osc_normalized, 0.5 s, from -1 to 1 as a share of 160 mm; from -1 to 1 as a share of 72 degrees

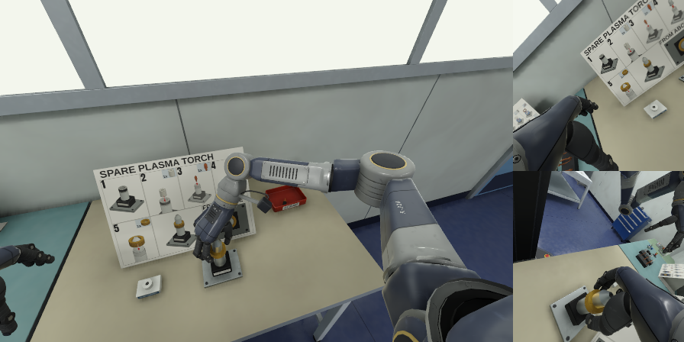R 432 -5 107, 0 1 -100, -52 86 1, 46, tips 15 16 125, 24 77 126, 7 77 125, -10 40 66, -21 39 59. L 378 333 212, 0 0 -100, -100 0 0, 96, tips 15 12 123, 21 -106 124, 4 -106 125, -13 -107 122, -28 -104 102. Base. Camera 116 -23 614, 75 -21 -63, -27 -96 0

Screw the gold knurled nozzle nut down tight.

[-0.004, 0.007, 0.000, 0.002, -0.002, 0.618, 0.04, 0.000, 0.000, 0.000, 0.000, 0.000, 0.000, 0.000, 0.000, 0.000, 0.000, 0.000, 0.000, 0.000, 0.000, 0.000, 0.000, 0.005, -0.002, 0.000, 0.000, 0.000, -1.00, 0.000, 0.000, 0.000, 0.000, 0.000, 0.000, 0.000, 0.000, 0.000, 0.000, 0.000, 0.000, 0.000, 0.000, 0.000, 0.000, 0.000, 0.000]
